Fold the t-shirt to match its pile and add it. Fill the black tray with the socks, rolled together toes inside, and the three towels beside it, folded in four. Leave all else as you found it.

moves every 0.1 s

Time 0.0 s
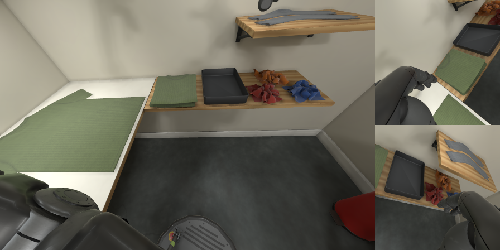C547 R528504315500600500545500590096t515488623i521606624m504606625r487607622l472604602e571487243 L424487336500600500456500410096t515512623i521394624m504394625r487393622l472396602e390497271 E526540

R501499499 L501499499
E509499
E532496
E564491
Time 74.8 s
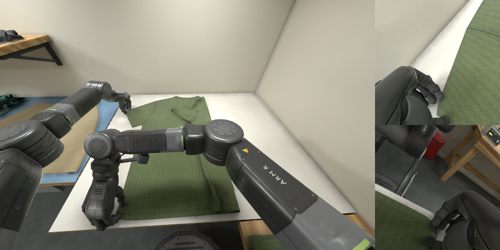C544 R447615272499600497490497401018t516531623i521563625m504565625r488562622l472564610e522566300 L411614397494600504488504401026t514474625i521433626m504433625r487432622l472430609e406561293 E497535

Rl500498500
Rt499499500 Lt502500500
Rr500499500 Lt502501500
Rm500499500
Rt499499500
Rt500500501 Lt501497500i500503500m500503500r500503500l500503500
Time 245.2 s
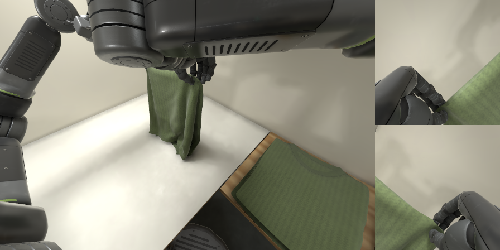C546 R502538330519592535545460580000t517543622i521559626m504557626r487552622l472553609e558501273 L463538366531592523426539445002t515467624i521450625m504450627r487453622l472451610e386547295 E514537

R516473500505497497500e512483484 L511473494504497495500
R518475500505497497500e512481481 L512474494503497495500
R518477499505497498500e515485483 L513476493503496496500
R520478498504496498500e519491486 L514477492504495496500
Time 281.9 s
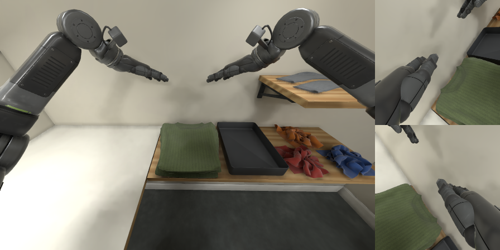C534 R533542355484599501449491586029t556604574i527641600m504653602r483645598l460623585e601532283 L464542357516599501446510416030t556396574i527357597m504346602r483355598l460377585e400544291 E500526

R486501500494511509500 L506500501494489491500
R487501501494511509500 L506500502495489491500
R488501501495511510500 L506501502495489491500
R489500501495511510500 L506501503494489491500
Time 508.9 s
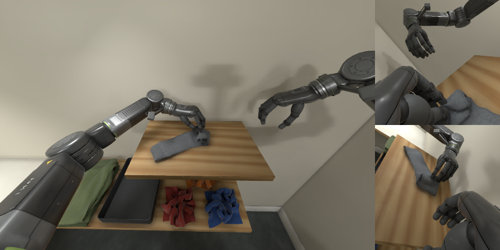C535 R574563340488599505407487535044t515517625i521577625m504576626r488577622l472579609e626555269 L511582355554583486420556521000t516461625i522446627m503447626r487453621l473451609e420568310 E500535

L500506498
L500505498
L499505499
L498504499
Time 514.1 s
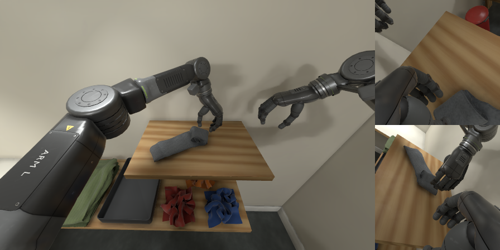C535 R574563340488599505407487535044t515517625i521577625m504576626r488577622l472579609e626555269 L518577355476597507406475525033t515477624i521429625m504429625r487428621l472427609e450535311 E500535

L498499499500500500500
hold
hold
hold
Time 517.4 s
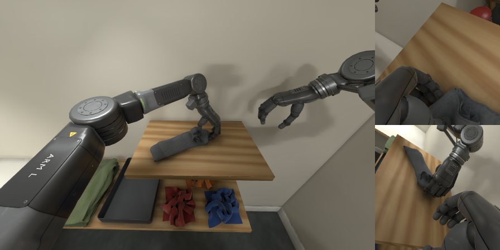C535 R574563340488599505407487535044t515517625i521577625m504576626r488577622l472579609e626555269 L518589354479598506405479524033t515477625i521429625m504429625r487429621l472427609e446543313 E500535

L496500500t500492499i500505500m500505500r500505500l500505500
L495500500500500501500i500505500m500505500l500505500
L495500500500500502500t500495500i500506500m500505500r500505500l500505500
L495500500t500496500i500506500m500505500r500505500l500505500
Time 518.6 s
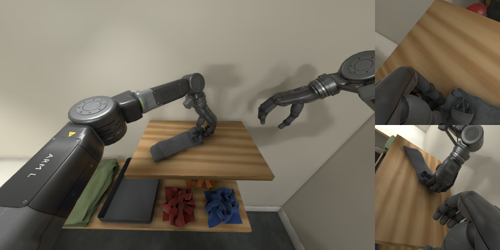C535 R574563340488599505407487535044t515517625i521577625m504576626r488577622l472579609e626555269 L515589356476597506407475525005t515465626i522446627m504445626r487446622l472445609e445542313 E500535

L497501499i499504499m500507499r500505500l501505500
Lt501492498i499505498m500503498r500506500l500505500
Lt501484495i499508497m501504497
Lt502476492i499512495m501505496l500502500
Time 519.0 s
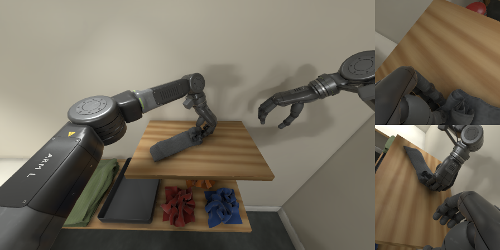C535 R574563340488599505407487535044t515517625i521577625m504576626r488577622l472579609e626555269 L514589356475597507407474525003t515466625i522448626m504447626r487452622l472451609e445542313 E500535

Lt503472490i498514494m501507496
hold
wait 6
L498498499499499498500
L497496499499499497500
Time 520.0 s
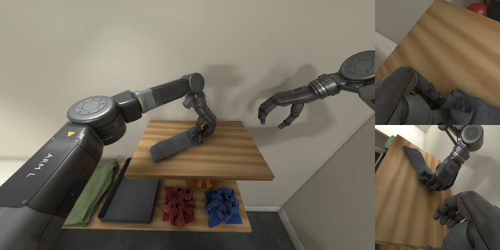C535 R574563340488599505407487535044t515517625i521577625m504576626r488577622l472579609e626555269 L514589356475597506407475525002t515464625i521447626m504446626r487452622l472451609e445542313 E500535

L495493500499499495500
L495490500499498494500
L494489500499498494500
L493489500499498494500
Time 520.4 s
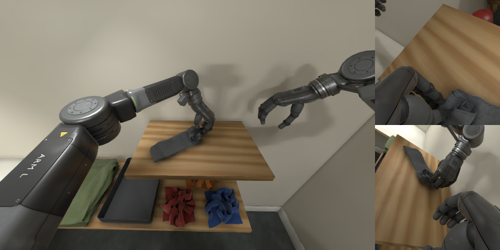C535 R574563340488599505407487535044t515517625i521577625m504576626r488577622l472579609e626555269 L513586356482598504404482523002t515464625i521447626m504446626r487452622l472451609e441542313 E500535

L493490500498497494500
L493490500498496493500
L492491500499496492500
L491492501499495492500
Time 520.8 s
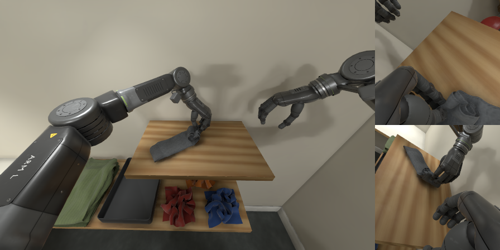C535 R574563340488599505407487535044t515517625i521577625m504576626r488577622l472579609e626555269 L510582357493600502402492518002t515464625i521447626m504446626r487453622l472451609e435543313 E500535

L490493500499494492500e480502498
L490493500499494491500e480502498
L491493500499495492500
L492494501499496493500
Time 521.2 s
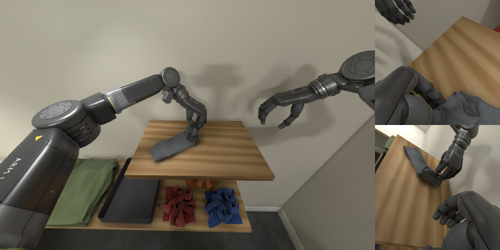C535 R574563340488599505407487535044t515517625i521577625m504576626r488577622l472579609e626555269 L508580357503600500401503511002t514463625i521447626m504446626r487453622l472451609e427544312 E500535

L493495500499497495500
L495496500499498497500
L497498499
L498499499500500499500
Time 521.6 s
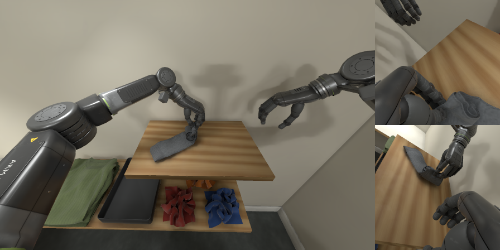C535 R574563340488599505407487535044t515517625i521577625m504576626r488577622l472579609e626555269 L507579358507600499401507508002t514463625i521447626m504446626r487453622l472451609e424545311 E500535

hold
hold
L496499497500498498500
L494499496500495497500
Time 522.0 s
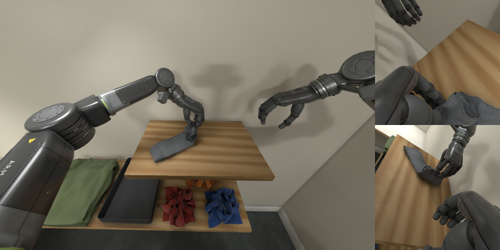C535 R574563340488599505407487535044t515517625i521577625m504576626r488577622l472579609e626555269 L506579357509600499401509507002t514463625i521447626m504446626r487453622l472451609e422546311 E500535

L491499496501493494500
L490499495501492493500
L488499495501491492500
L489499494501491492500t503476491
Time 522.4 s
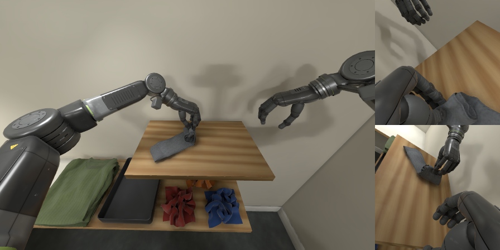C535 R574563340488599505407487535044t515517625i521577625m504576626r488577622l472579609e626555269 L503579356518598502402518495002t514463625i521447626m504445627r487453622l472451609e413548308 E500535

L490500494501490491500
L490500494500490491500
L490500494500491492500
L490500494501492493500e478503488
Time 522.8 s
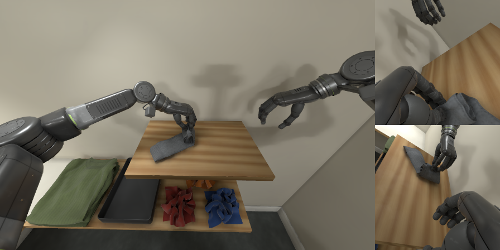C535 R574563340488599505407487535044t515517625i521577625m504576626r488577622l472579609e626555269 L500579355528596505405528484002t514463625i521447626m504445627r487453622l472451609e403551304 E500535

L490501493502492493500
L490501493502492494500
L491503492501492494500
L491503492502492494500
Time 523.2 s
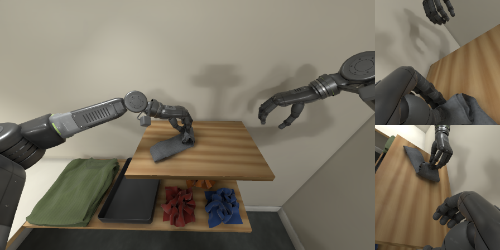C535 R574563340488599505407487535044t515517625i521577625m504576626r488577622l472579609e626555269 L497580353535593510410536475002t513463625i521447626m504445627r487453622l472451609e395552299 E500535

L491503493502492494500
L492503492502493494500
L492503492502493494500
L492504492502493495500
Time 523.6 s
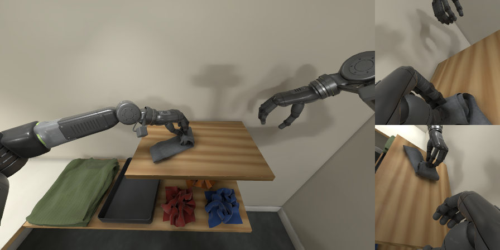C535 R574563340488599505407487535044t515517625i521577625m504576626r488577622l472579609e626555269 L494582350541589518418545466002t513463625i521447626m504445627r487453622l472451609e388553294 E500535

L492504493502493495500
L493504493502493496500
L493504494502494496500e492493491
L493504494502495497500
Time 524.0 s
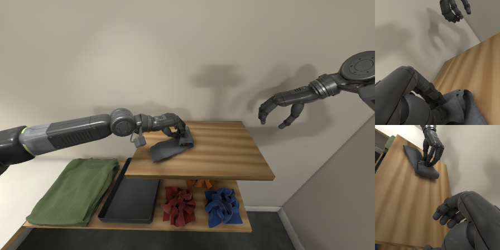C535 R574563340488599505407487535044t515517625i521577625m504576626r488577622l472579609e626555269 L492584348545586524424551460002t513463625i521447626m504445627r487453622l472451609e384551290 E500535

L493504494501495497500
L494503494501496497500
L496503495501497498500
L497502496501498499500
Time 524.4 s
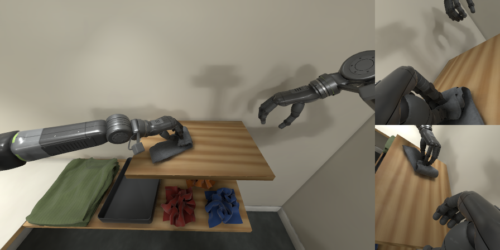C535 R574562340488599505407487535044t515517625i521577625m504576626r488577622l472579609e626555269 L490585347546584528428554457002t513463625i521447626m504445627r487453622l472451609e381552287 E500535

hold
hold
L499500499
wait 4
L500500499
hold
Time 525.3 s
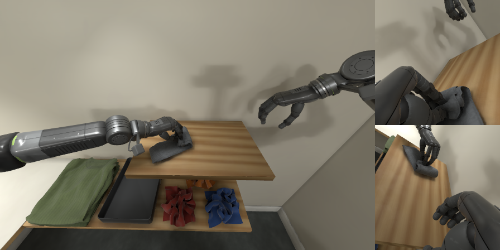C535 R574562340488599505407487535044t515517625i521577625m504576626r488577622l472579609e626555269 L490585347546584528428554457002t513463625i521447626m504445627r487453622l472451609e381553287 E500535

hold
hold
L499499497500499499500
L499499496
L498499494500498500500
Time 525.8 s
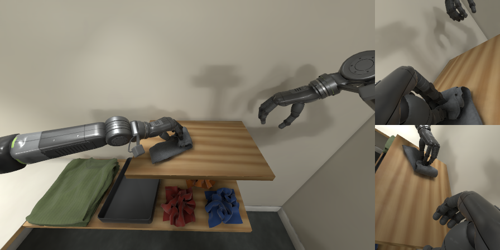C535 R574563340488599505407487535044t515517625i521577625m504576626r488577622l472579609e626555269 L490585346546584528429554456002t513463625i521447626m504445627r487453622l472451609e380554286 E500535

L498499493500498501500
L499499493
L499499494500498500500
L499499495
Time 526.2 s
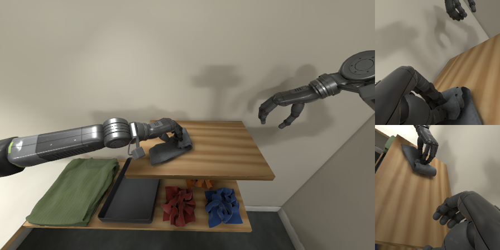C535 R574562340488599505407487535044t515517625i521577625m504576626r488577622l472579609e626555269 L490585344545584530429554454002t513463625i521447626m504445627r487453622l472451609e380555286 E500535

L499500496
hold
hold
hold
L500499499496500505500t504480492i499513495m500507496r500498500l500498500
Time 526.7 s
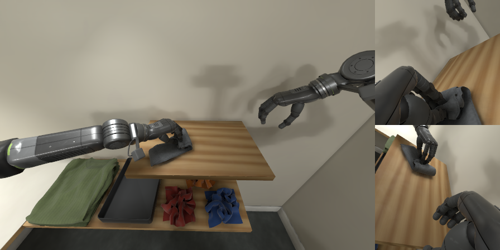C535 R574562340488599505407487535044t515517625i521577625m504576626r488577622l472579609e626555269 L489585343545584530430554454002t513463625i521447626m504445627r487453622l472451609e379556285 E500535

L500498499493500510500t503494497i500501499m500498498r499489501l498491501
L500497499492500513500t503510499i500487500m500488499r499477502l499479501
L500498499492500513500t502515500i500486499r500479500l500478500
L500498499492500512500t502517500i500482498m500485499r501486499l501485499e514478511
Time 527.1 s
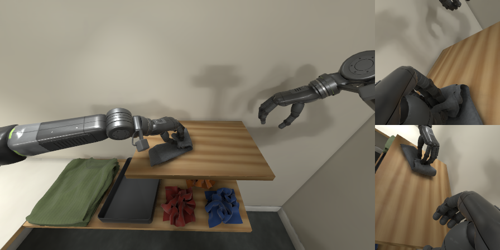C535 R574562340488599505407487535044t515517625i521577625m504576626r488577622l472579609e626555269 L489585343533592522424540449011t515466624i521441626m504438626r486437624l471437610e383548289 E500535

L500498499492500512500t500510500i500486498m500492499l501493499
L500497499492500512500t500503500i500494500m500496500
L499497499492501512500i500500501
L499496499493501512500i500503501l501499500
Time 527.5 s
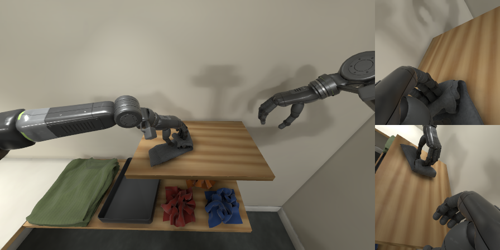C535 R574563340488599505407487535044t515517625i521577625m504576626r488577622l472579609e626555269 L489585343515598510418518446036t515479624i521426625m504428625r487428622l472426609e389541293 E500535

L499495499493501512500
L500493500493502512500
L501491500492502512500
L503488502492503512500
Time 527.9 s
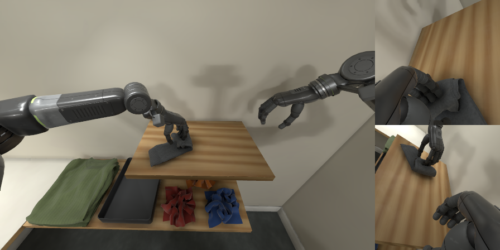C535 R574563340488599505407487535044t515517625i521577625m504576626r488577622l472579609e626555269 L488583343499600499415499447035t515478624i521428626m504428625r487428622l473426609e397536297 E500535

L505485503493503512500
L506486504494503510500
L506489504496503508500
L507492505497503505500
